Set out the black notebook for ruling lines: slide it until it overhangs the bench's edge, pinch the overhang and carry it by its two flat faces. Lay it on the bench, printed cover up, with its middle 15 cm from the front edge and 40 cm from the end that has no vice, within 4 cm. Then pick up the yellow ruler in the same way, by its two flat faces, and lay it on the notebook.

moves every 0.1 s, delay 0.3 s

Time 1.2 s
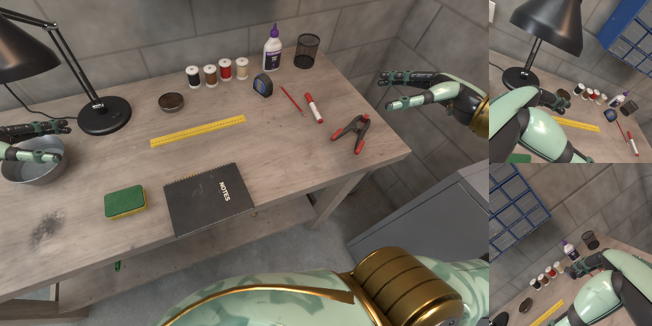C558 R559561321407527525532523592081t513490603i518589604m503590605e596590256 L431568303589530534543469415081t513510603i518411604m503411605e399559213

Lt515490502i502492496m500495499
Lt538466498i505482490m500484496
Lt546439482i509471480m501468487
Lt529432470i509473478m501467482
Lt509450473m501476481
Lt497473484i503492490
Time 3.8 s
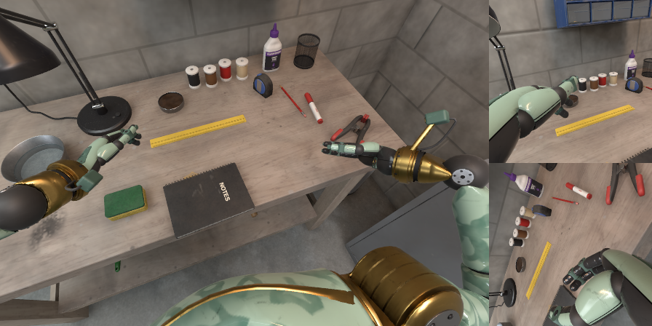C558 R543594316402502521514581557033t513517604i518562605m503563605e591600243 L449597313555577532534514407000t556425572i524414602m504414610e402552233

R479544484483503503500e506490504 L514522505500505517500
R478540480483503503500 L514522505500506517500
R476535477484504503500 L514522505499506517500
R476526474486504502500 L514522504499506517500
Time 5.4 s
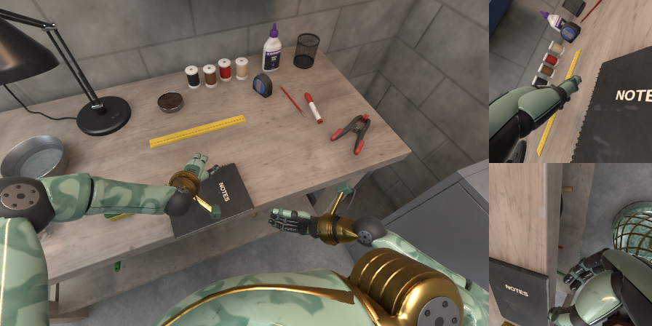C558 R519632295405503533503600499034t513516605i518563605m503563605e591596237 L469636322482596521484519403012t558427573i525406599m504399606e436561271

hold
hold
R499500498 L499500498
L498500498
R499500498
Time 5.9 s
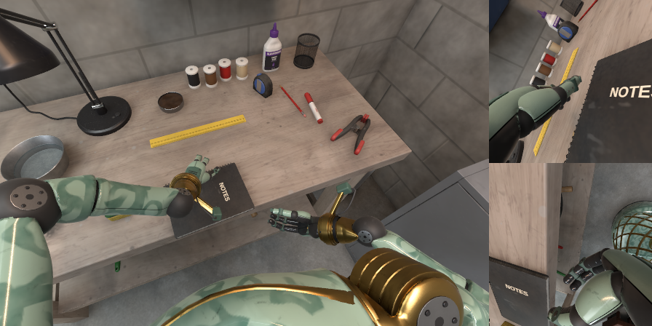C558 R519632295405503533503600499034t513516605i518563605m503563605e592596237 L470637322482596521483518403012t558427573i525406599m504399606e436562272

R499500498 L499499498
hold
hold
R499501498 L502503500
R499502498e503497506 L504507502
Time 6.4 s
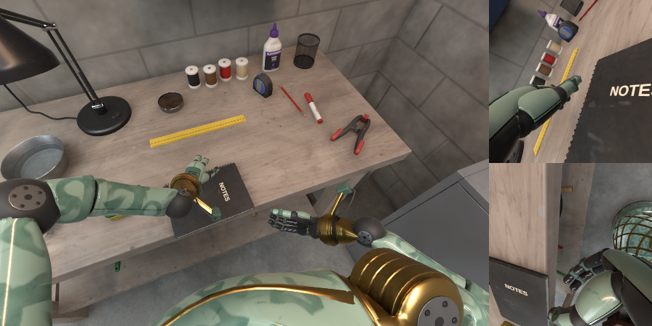C558 R519632295405503532503600499034t513516605i518563605m503563605e592596237 L469637322482596521483518403012t558427573i525406599m504399606e436562272

R498503497e504496507 L503512501500501500500
R498504496e502498505 L502515499
R497505496e500501502 L503512492500501500500
R496506495500501500500e498504501 L504507486501502500500
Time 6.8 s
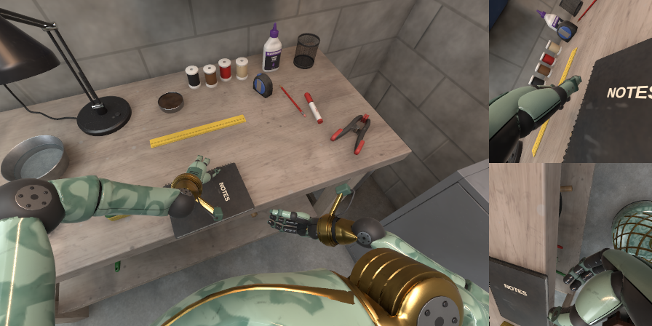C558 R519633295406503533503600500034t513516605i518563605m503563605e592595238 L471639323482596521483518403012t558427573i525406599m504399606e437563272

R496507494e497505499 L506503481501503500500
R496508494 L507500479500503499500i500501501
R496509494 L506497483499503500500e497501499
R496509494500501499500e498504502 L503493490500502500500i501502501e497497499
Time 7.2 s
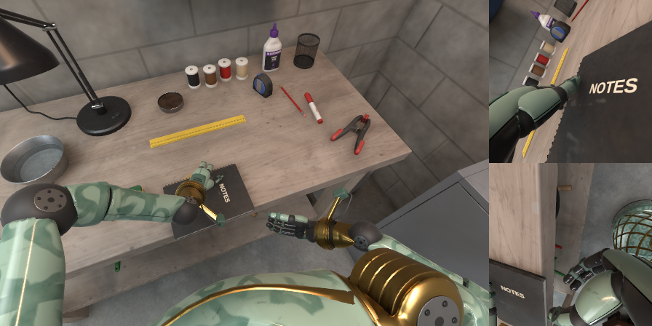C558 R517635293406503533503600499034t513516605i518563605m503563605e592595238 L472644320482596522481519404012t558427573i525404599m504399606e438567272

R496508495e499502504 L496485498502499499500i501502501e495490498
R496507495e499502504 L488478505504497498500
R496506496 L478473508508494497500
R497505496 L470469508511492496500
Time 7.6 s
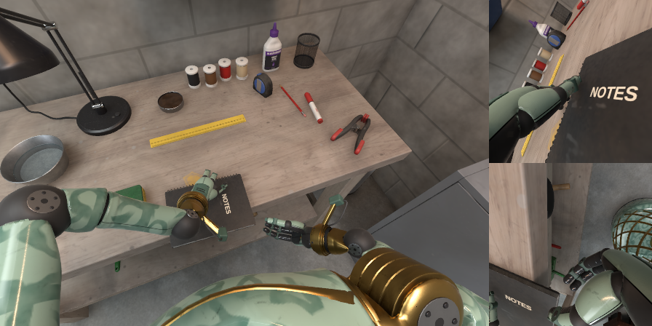C558 R516638292406503534503600499034t513516605i518563605m503563605e591597237 L475643314483596523477519404012t558427573i525404599m504399606e436566272

R498503497 L466469507513491495500i499499500
R499502498 L467470507513490495500
L474476506511492496500
L482483504508495498500
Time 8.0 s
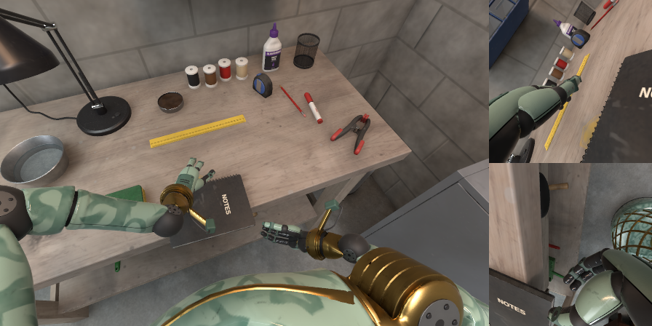C558 R514642291406504534504600499034t513516605i518563605m503563605e590599237 L468632317485594530484528405011t558427573i525406600m504399606e428560268

R500500499 L490492502504497499500
hold
hold
hold
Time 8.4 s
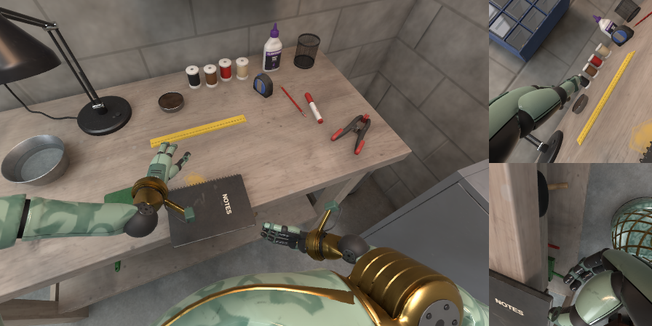C558 R515642290406504534504600499034t513516605i518563605m503563605e590599238 L455620321487588545499546411012t558427573i525405600m504399606e421557262

R493500501500501500500
R486500503e491515504
R481500505e490517510
R478500506t500505500i500497500m500496500e487519512
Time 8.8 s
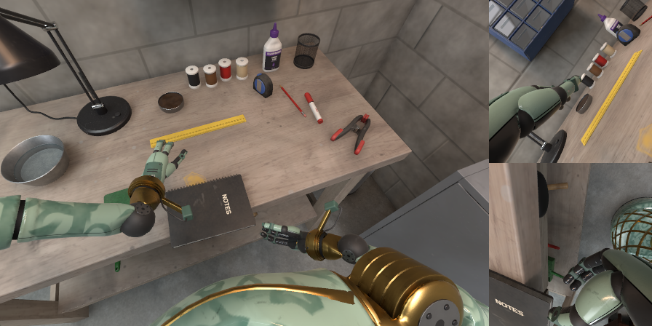C558 R515643290406504534504600499034t513516605i518563605m503563605e590599237 L454619322487588546500547412012t558427573i525405600m504399606e420557262

R478500506t500506500i500496500m500495500e486519513
R480499506i500496500m500495500e487516513
R484499504t500501500i500498500m500499500e489512510 L500499498
R490499502t501510498i500495499m500497499e491509506
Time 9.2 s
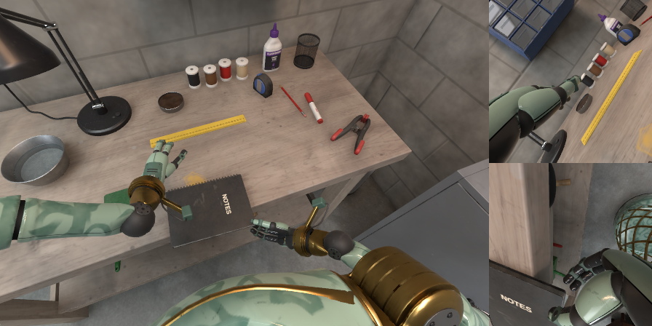C558 R508643293406504535504600499034t513516605i518563605m503563605e585606240 L454619322487588546500547412012t558427573i525405600m504399606e420557262

R495500500t500501500i500498500m500499500
Rt500507498i500496499m500497499
Rt499496501i500501501m500500501
Rt499501501i500499501m500497501
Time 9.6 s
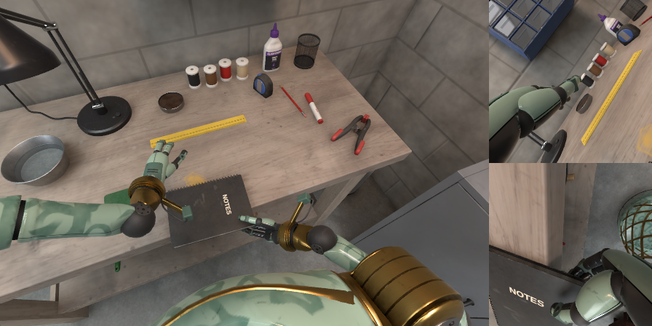C558 R500643295406504535504600499024t513522605i518558605m504558605e581612243 L454619321487588546500547411012t558427573i525405600m504399606e420557262

Rt500501501i500498501m500496501
Rt500504500i500495500m500494500
Rt500505500i500494500m500494500
Rt500501500i500494500m500494500
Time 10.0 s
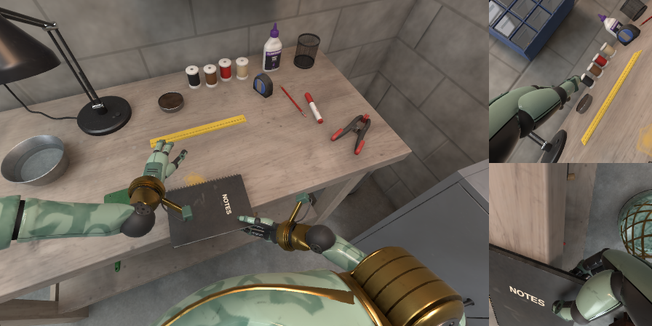C558 R500642296406504535504600499017t513525605i518556605m504555606e580612244 L454619321487588546500547412012t558427573i525405600m504399606e420557262

Ri500494500m500499499
Rt501509497i500495498m500496498
Rt503526489i499486493m500491495
Rt505537479i498477487m501486492
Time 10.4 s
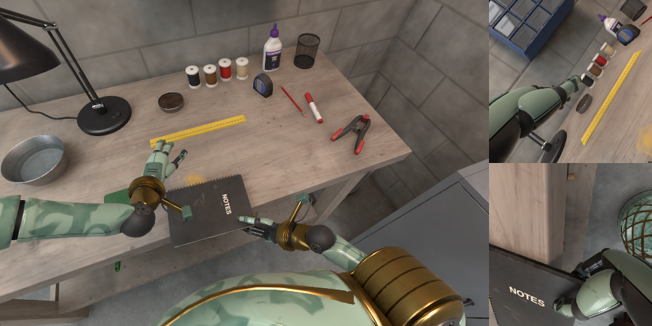C558 R500643295406504535504600499010t513527605i518550606m503550607e580612244 L454619321487588546500547412012t558427573i525405600m504399606e420557262

Rt506539476i498475486m501484492
R500499498
R500496499500500502500m499485492
R499492500501500503500
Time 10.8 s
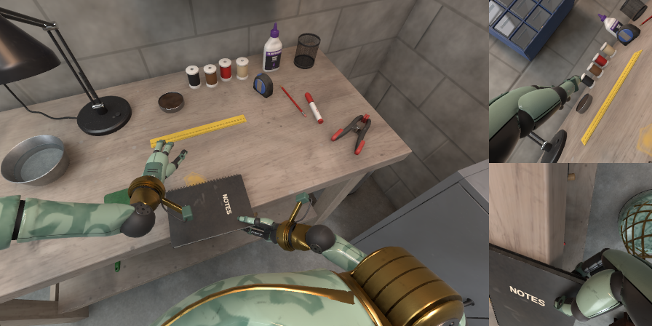C558 R500642295406504535504600499007t513530604i518549605m505549605e580612243 L454619321487588546500547412012t558427573i525405600m504399606e421557262

R497486500502500504500
R495481500503500506500
R495478500503500507500
R495478500503500507500
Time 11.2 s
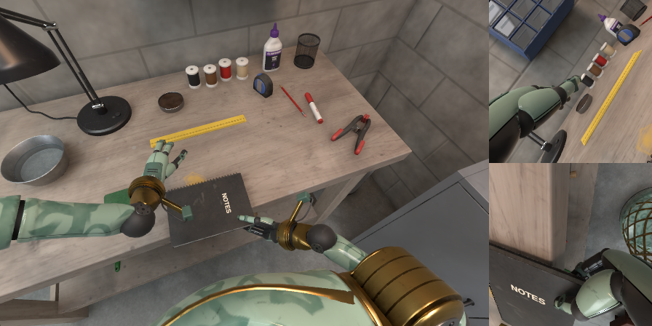C558 R499640296406501535501600500007t513530604i518549605m506549605e581612243 L454619321487588546500547411012t558427573i525405600m504399606e420557262

R496483500503500507500
R497489500502500505500
R498494499
hold
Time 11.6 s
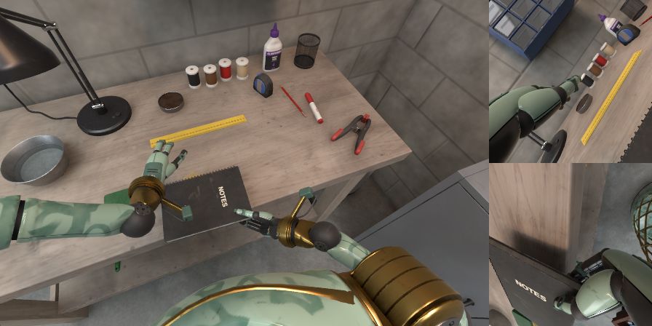C558 R498632296407492535493600503007t514529604i518548605m506549605e581611244 L454619321487588546500547412012t558427573i525405600m504399606e420557262

hold
R505497503
R511494509500501500500
R519489517499502498500
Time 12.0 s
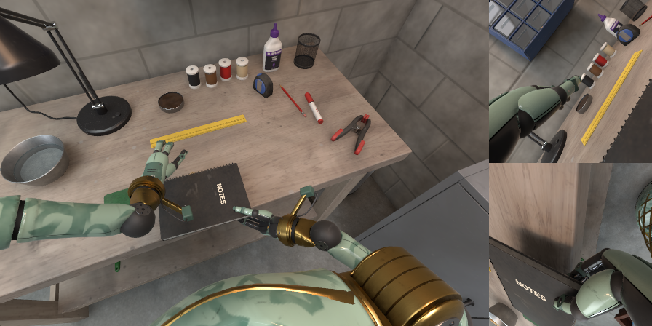C558 R497629296407489535489599504007t514529604i518548605m506549605e581611244 L454619321487588546500547412012t558427573i525405600m504399606e420557262

R526486524498502496500
R530484529498502495500
R532482531499502495500
R533481531499503496500
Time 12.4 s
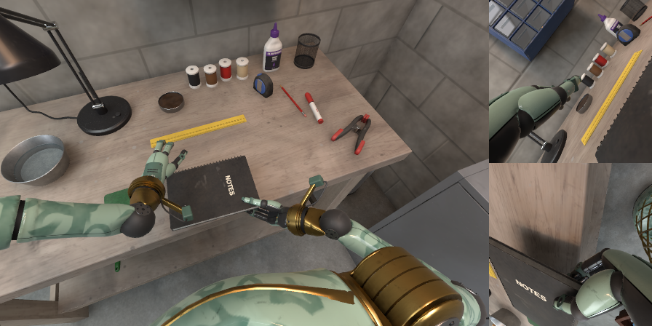C558 R504626303407492536493600503007t514529604i518548605m506548605e586608248 L454619321487588546500547412012t558427573i525405600m504399606e420557262

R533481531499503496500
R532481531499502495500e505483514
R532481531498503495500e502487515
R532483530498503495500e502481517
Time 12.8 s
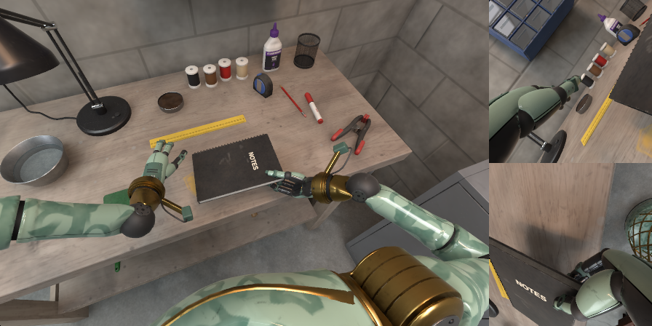C558 R516619315408500539500600499007t514529604i518548605m506548605e593594257 L454619321487588546500547411012t558427573i525405600m504399606e420557261

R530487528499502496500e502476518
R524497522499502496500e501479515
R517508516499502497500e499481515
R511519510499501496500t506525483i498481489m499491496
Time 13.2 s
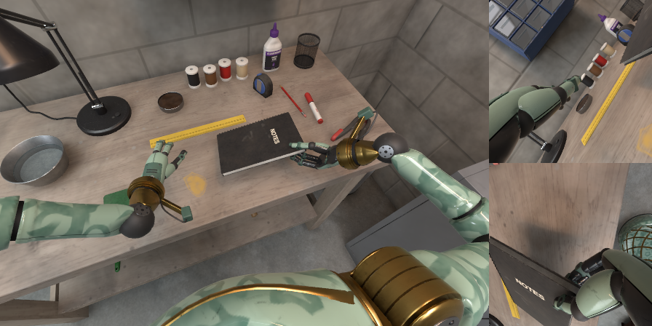C558 R532612330410511541510599495007t514529604i518548605m506549605e595586263 L454619321487588546500547412012t558427573i525405600m504399606e420557261

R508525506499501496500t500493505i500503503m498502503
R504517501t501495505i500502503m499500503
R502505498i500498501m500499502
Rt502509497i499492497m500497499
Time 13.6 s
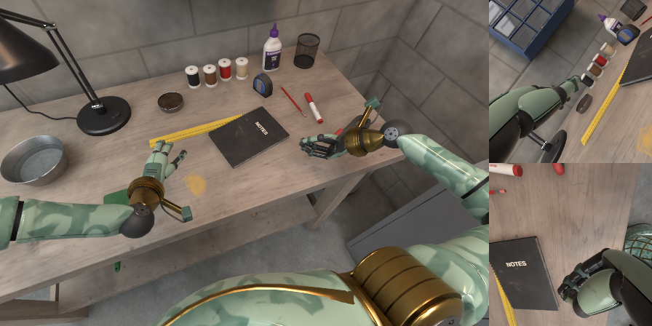C558 R539615337411516542514599493000t512541600i518543603m505543602e595578269 L454619321487588546500547412012t558427573i525405600m504399606e420557261

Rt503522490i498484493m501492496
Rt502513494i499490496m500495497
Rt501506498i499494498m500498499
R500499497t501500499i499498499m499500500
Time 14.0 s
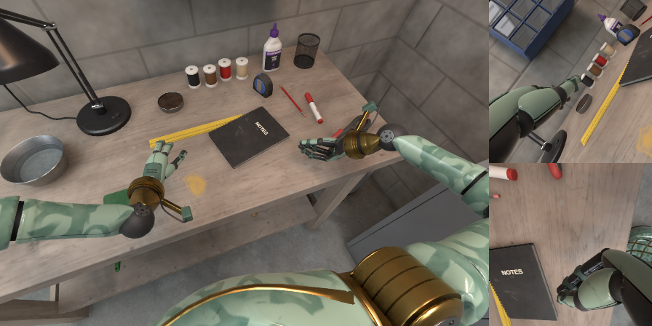C558 R540620339411518543516598492000t512538604i518544605m503542605e595575271 L454619321487588546500547412012t558427573i525405600m504399606e420557261

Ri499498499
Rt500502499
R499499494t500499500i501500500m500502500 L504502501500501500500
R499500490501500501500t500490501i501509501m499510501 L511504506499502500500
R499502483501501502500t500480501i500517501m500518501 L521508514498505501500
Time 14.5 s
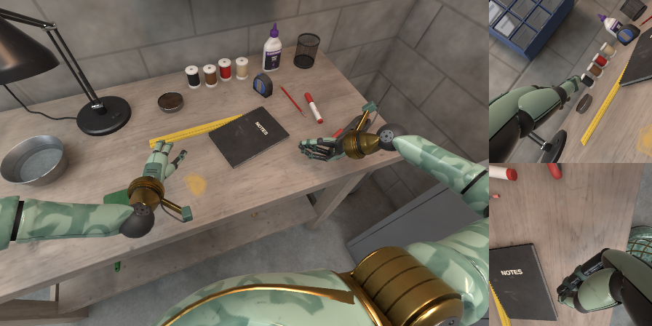C558 R540620339411518543516598492000t512538604i518544606m503542605e595575271 L454619321487588546500547412012t558427573i525405600m504399606e420557261

R498503477501502502500t500480500i500518500m501515500 L532513522497507502500
R497505471501502502500i499511500m501511500 L539515527497508502500
R496506466501502503500i499505499e500522467 L541516528497509501500
R495507463502502503500t501498500m500503500 L541516528496509501500
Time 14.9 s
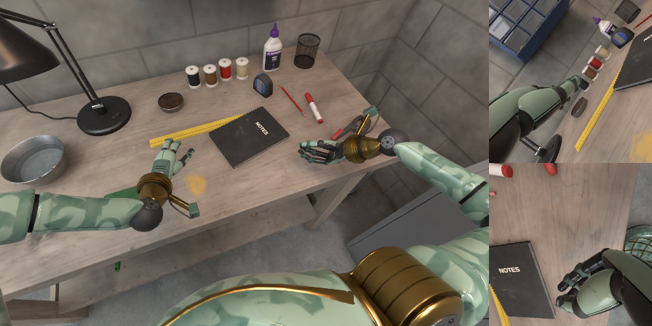C558 R540620337411516543515599493003t512532604i519549606m503548605e596580267 L458621323488588545498545411012t558427573i525405600m504399606e424558265

R495507463502502503500i500500499 L540517528496509501500
R495507463502502504500 L536518525497508501500
R494508463502502504500 L530519520499506501500
R494507467501501503500e495498469 L522520514500504500500e528534499
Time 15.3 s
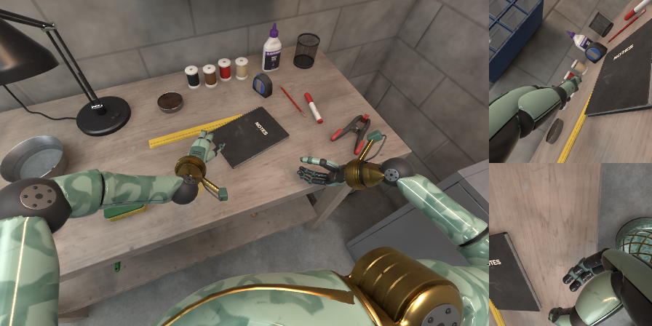C558 R538623322413512547511599495034t512516604i518563606m503562606e595590251 L477629337491591541484539409012t558427573i525405600m504399606e440564273

R495506472501501502500e498490478 L514521508e520536496
R496504478501501502500e500489485 L507519504e517530494
R497502485e500492492 L503514501e513522494
R498501492500500501500e501495498 L501509499e509515496
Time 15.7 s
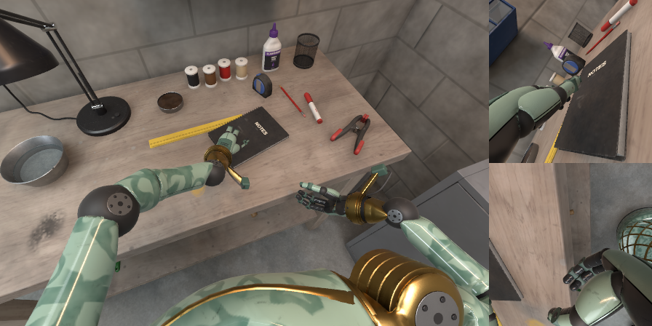C558 R536626308414506551506600497035t513516604i518563605m503563605e592591234 L490637346492592538476535410012t558427573i525405600m504399606e455575275

L500506498e506510497
L499505498i501501500
Li501502500m501502501
hold
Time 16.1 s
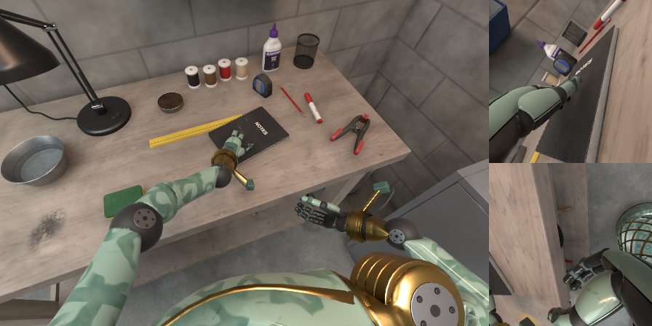C558 R535628301415504552503600498035t513516604i518563605m503563605e592587229 L493644349493592538475536410013t558427573i524404600m504398605e460585273

Li501504501m502503501
hold
Lm502504501
Li501504501m502504502
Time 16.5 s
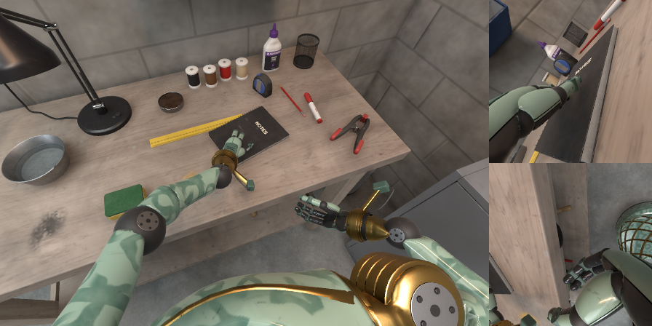C558 R535628301415503552503600498035t513516604i518563605m503563605e593587230 L493644350493592540476537410014t558427573i524403599m504397605e461586274

R499501500
Li501504502
Lm501504502
hold
Lm501505502
L499503497498501501500i501504502
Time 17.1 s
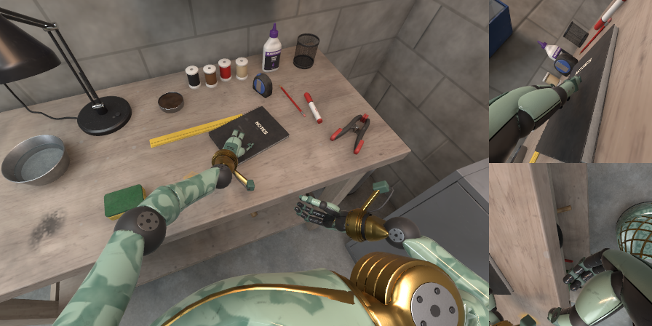C558 R535628302415503552503600498035t513516604i518563605m503563605e593588231 L493644350493591540476537410013t558427573i525404599m505398605e461586273

L499504493498504501500
L499505486497506501500
L499505476497508500500i501505502
R499500498 L499505467497510501500i501507503m502507503
R499502497 L499505462497510501500i500508503m502508503
R498506496e503497505 L499505460497508501500i500509503m502509504e476494498
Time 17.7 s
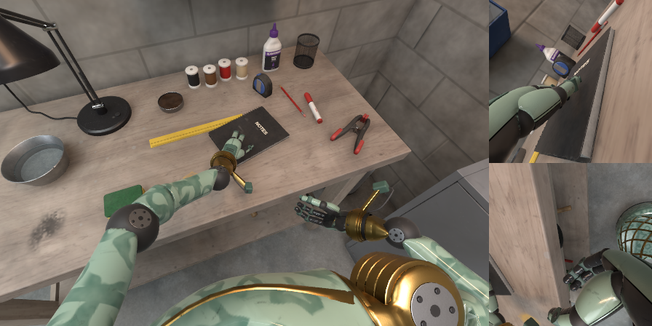C558 R535628301415504552503600498035t513516604i518563605m503563605e593588230 L493645348494592540472537411015t558427573i525402599m504396604e457584274

R497511495e505494509 L499504459496507502500m502510504e479495497
R497515495e505495511 L498504460496507502500i501509503m502510504
R496517494e504498511 L497504460496507502500i501509503m502510504
R496519493 L496503461497506502500i500499500m502512504
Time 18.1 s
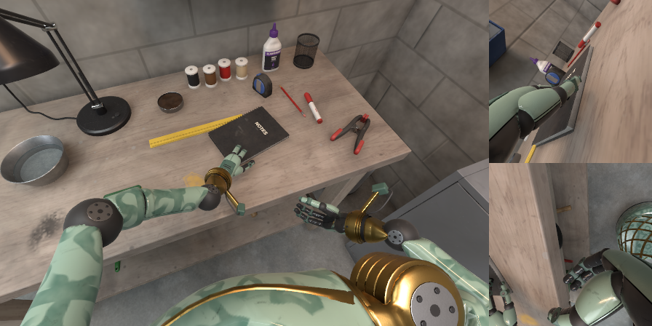C558 R535629301415503552503600498035t513516604i518563605m503563605e593587230 L493645334499592540460537416015t558427573i525403599m505396604e445581274

R496518493 L495502462498505502500i499495498m501508502
R497515494 L495500463498505501500i499494498m499496498
R498511495 L495500467498504501500m498493498
R498507496 L496499473499504501500m498494498
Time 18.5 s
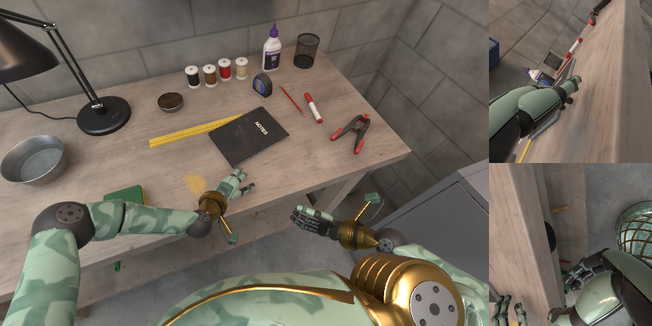C558 R534636299415503552503600498035t513516604i518563605m503563605e594586233 L493645319501593538453534419007t558427573i526411602m506402607e437579272

R499503498 L497498480m499497499
L498495486499502500500
L498488492499501500500
L497481498500499500500
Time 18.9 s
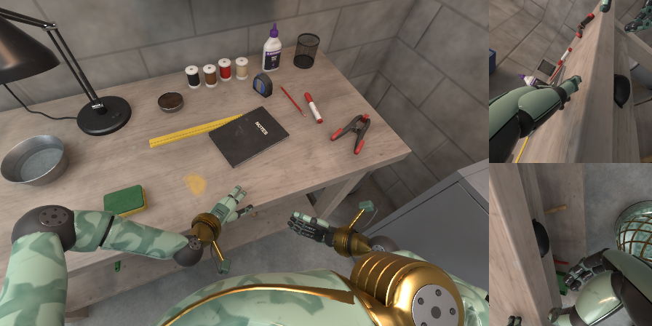C558 R533642297415503552503600498035t513516604i518563605m503563605e594589234 L491645303502593536446532422011t558427573i525405600m505400606e432578270

L491479503501495499500e492488497
L483480508502491498500
L475482513504487498500
R499500499 L470483516505485497500
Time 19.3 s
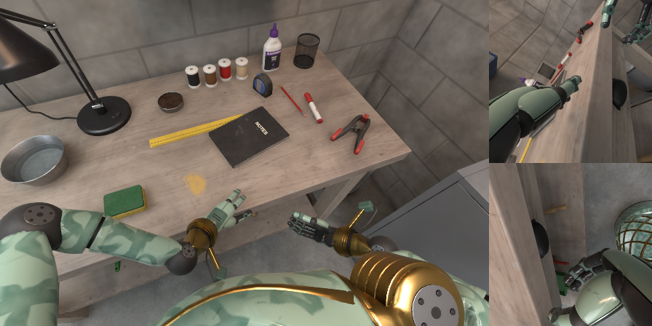C558 R533642297415504552503600498035t513516604i518563605m503563605e594589234 L490640300503593536445531422012t558427573i525405600m504399605e430574270

L468483517505484497500
L469483517505483497500
L469484517505483497500
L470484516505484497500
